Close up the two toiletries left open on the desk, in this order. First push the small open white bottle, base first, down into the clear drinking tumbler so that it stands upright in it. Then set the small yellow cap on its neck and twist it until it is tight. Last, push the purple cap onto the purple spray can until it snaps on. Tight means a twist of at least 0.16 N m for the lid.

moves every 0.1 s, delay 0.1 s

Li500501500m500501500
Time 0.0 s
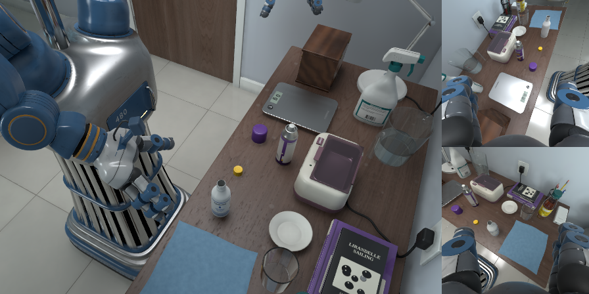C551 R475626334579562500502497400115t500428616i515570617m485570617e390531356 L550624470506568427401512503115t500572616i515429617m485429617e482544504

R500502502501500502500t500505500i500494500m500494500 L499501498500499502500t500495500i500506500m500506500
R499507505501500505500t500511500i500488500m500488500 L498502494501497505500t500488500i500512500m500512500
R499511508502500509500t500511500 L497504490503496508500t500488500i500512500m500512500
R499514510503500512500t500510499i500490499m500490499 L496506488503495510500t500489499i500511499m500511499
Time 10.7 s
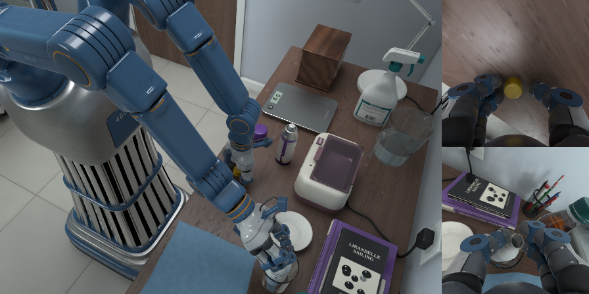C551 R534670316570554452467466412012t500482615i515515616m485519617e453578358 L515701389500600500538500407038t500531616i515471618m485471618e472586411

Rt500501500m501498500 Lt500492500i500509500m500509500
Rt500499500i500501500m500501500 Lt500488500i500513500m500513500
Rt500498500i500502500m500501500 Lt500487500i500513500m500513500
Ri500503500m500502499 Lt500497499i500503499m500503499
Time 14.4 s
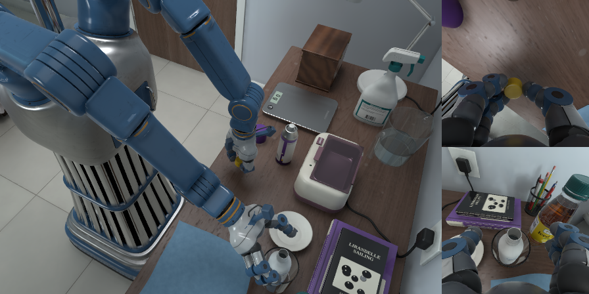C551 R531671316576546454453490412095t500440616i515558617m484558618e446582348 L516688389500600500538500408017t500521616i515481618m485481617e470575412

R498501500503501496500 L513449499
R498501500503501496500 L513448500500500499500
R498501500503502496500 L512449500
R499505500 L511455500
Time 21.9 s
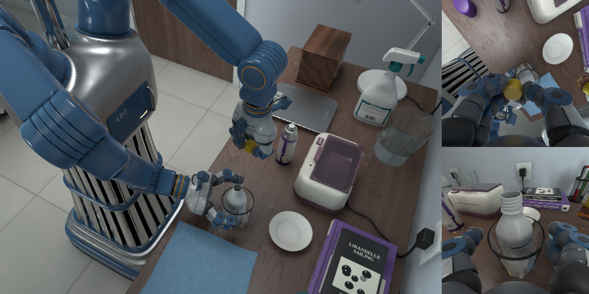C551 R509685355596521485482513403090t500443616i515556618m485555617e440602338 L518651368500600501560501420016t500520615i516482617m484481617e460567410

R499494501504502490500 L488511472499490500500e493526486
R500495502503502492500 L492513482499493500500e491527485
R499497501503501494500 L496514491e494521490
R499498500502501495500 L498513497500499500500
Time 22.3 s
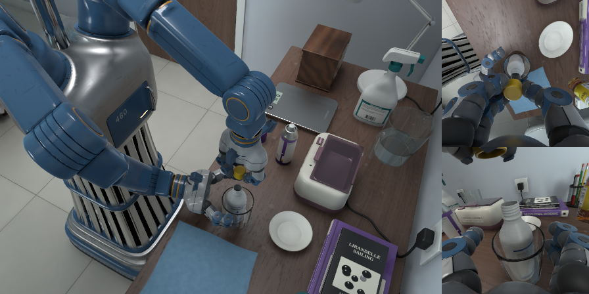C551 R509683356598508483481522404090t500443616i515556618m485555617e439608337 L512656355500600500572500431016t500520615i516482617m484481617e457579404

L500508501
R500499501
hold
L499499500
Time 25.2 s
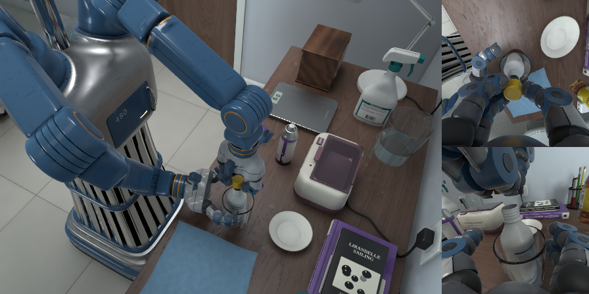C551 R509682356598504482482524405090t500443616i515556618m485556617e438610337 L512661354500600499573500431016t500520615i516481617m484481617e457582403

hold
Rm500499500
hold
L500502501
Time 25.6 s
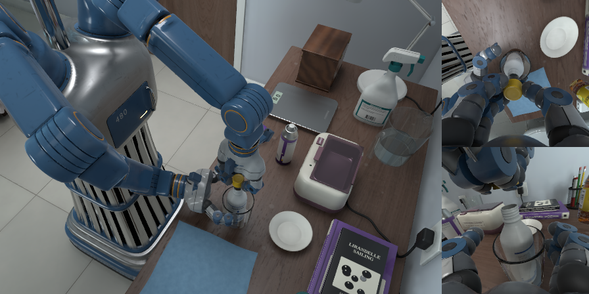C551 R509682356598504482482525405090t500443616i515556618m485555618e438610337 L512661354500600500573500431016t500520615i516481617m484481617e457582403

L500505502501500499500
L500508502
L500508501
L500508500
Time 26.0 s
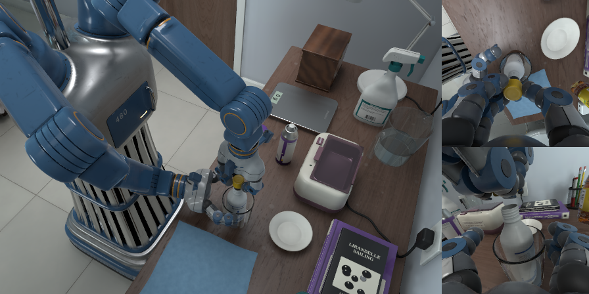C551 R509682356598504482482524405090t500443616i515556618m485555618e438610337 L512662355500600500573500431016t500520615i516481617m484481617e457583403

R500499501 L500507500
L500506500
L500505500
L500505501
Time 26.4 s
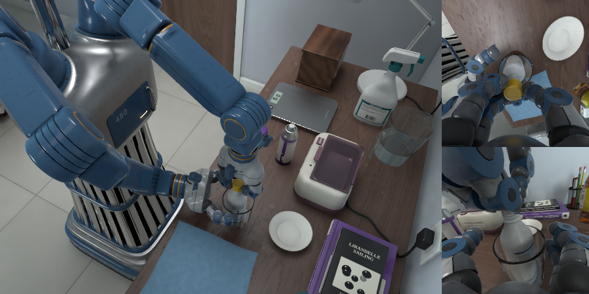C551 R509682356598504482482525405090t500443616i515556618m485555618e438610338 L512666355500600500573500431016t500520615i516481617m484481617e457585402

L499505501
L499503501
Rm500500499
L500500500
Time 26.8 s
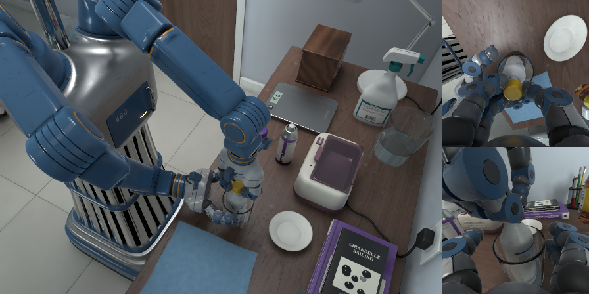C551 R509682356598504482482525405090t500443616i515556618m485555618e438610338 L512668355500600500573500431016t500520615i516481617m484481617e457586402

hold
Rt500501500m500499500
Rt500505500i500495500 Lt500492496i495506497m505507496
L500501500t500487492i495511494m505512493
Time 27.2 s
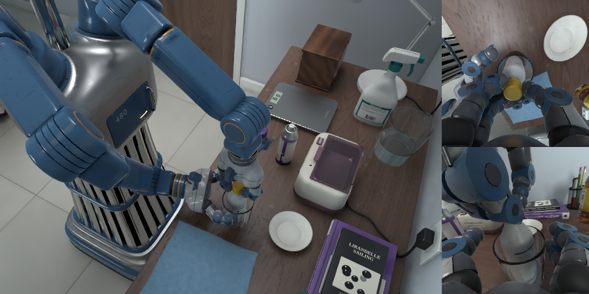C551 R509682356598504482482525405090t500443616i515556618m485556617e438610338 L512668355500600500573500431016t500520615i516481617m484481617e457587402

Rt500505500 L500502500t500485491i495512493m505513492
Rt500505500i500495500 L500502500m505513493
Rt500505500i500495500 L500502500
Rt500505500i500495500 Lt500487492m506513493
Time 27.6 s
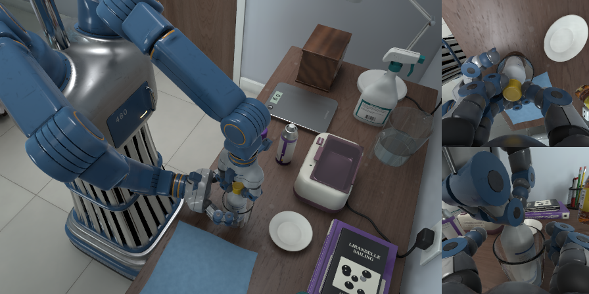C551 R509682356598504482482524405083t500448616i515551618m485555617e438610338 L512669355500600501573500431014t500518614i516482617m484482617e458587402

Rt500505500i500495500 L499502500
Rt500505500i500495500
Rt500505500i500495500
Rt500505500i500495500
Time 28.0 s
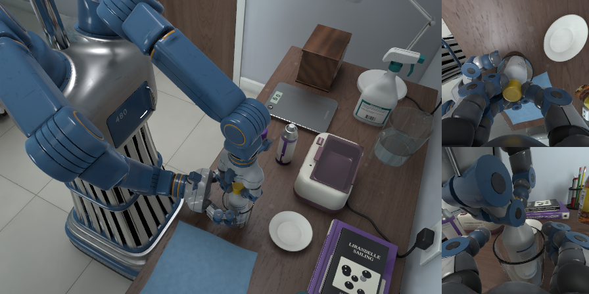C551 R509682356598504482482524405076t500453616i515546617m485555617e438610338 L513669354501600500573500431014t500518614i516482617m484482617e458588402

Rt500505500i500495500
Rt500505500i500495500
Rt500505500i500495500
Rt500505500i500495500
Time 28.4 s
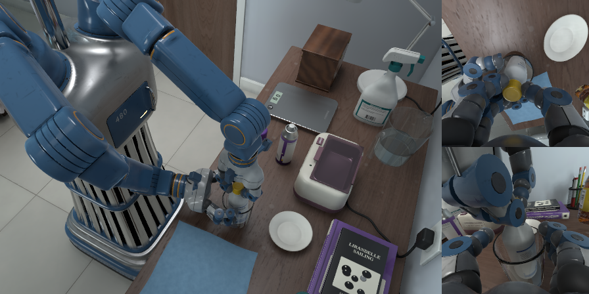C551 R509682356598504482482524405067t500458616i515541618m485555617e438610338 L513669354501600500573500431014t500518614i516482617m484482617e458588402

Rt500505500i500495500
Rt500505500i500495500 Li494512494m507513493
Rt500505500i500495500 L499502500500505500500
Rt500505500i500495500 L499502500500514500500
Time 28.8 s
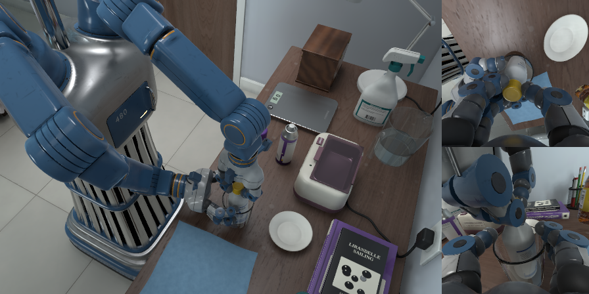C551 R509682356598504482482524405059t500464616i515536618m485555617e438610338 L513669354501600500573500431014t500518614i516482617m484482617e458588402

Rt500505500i500495500 L499502500500524500500
Rt500505500i500495500 L499502499500533500500e501502499
Rt500505500i500499500 L498503499500541500500
Rt500505500 L497503499500548500500
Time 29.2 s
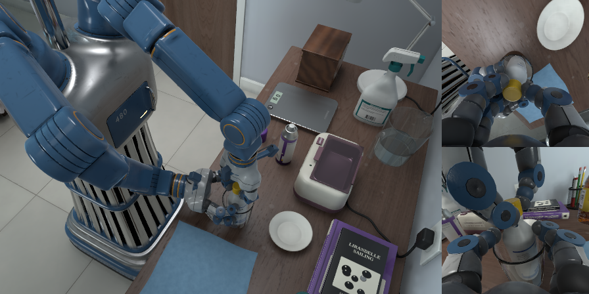C551 R509682356598503482482524405052t500469616i516532618m485555617e438610337 L512669354501600500546500411014t500518614i516482617m484482617e458587403

Rt500505500 L497503500500552500500i493512493m508513493
Rt500501499i499497499m500498500 L497503501501553500500
Rt500506497i499491498m500492501 L498503501501553501500
Rt500512494i499486496m500486501 L498503501500553501500
